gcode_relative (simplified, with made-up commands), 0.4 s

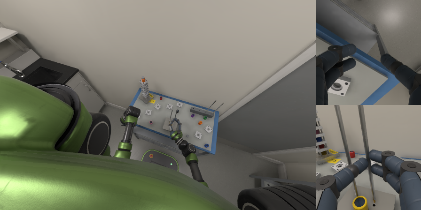R 421 4 129, 92 38 0, 38 -92 0, 1, tips 0 -9 145, 12 9 147, -12 10 147. L 283 339 58, 0 0 -100, -50 87 0, 35, tips 0 27 145, 12 -25 147, -12 -25 147. Base. Camera 93 23 910, 46 17 -87, 34 -94 0

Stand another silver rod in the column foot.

T1 G91 G1 X-0.8 Y0.0 Z-7.2 A0.0 B0.0 C0.0 S0.0
T1 M100 (thumb) 0.0 -1.1 0.3
T2 G91 G1 X0.0 Y0.0 Z0.0 A0.0 B0.0 C0.0 S35.5
